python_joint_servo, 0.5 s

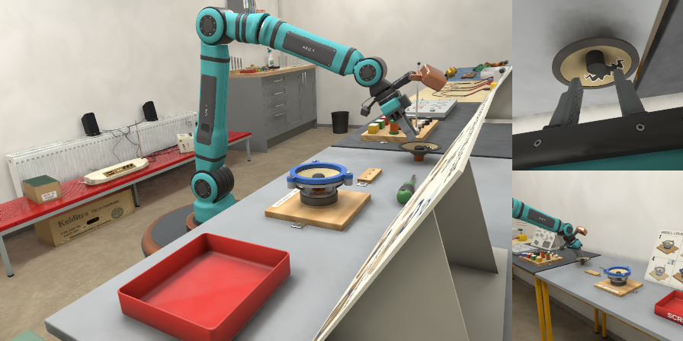R joints -27 5 109 0 33 0, 720 343 78, 48 25 -84, -46 89 0, 39. Camera 1368 -647 346, -80 53 -30, 57 82 -8
arm.servo_j([-0.479, 0.090, 1.895, 0.000, 0.580, -0.005])
arm.gripper.move(0.039)

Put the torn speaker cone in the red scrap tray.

arm.servo_j([-0.476, 0.104, 1.893, 0.003, 0.568, -0.010])
